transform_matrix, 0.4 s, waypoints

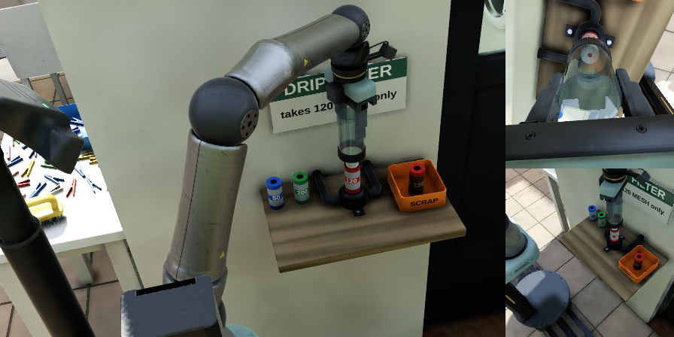R 356 -375 207, 0 0 -100, -94 -33 0, 53. Camera -626 -105 952, 77 -5 -63, -16 -98 -13
matrix: 0.333 -0.943 0.001 0.356 -0.943 -0.333 0.000 -0.375 0.000 -0.001 -1.000 0.207; gripper: 0.053

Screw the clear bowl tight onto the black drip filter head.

matrix: 0.330 -0.944 0.002 0.356 -0.944 -0.330 0.000 -0.376 0.000 -0.002 -1.000 0.168; gripper: 0.043
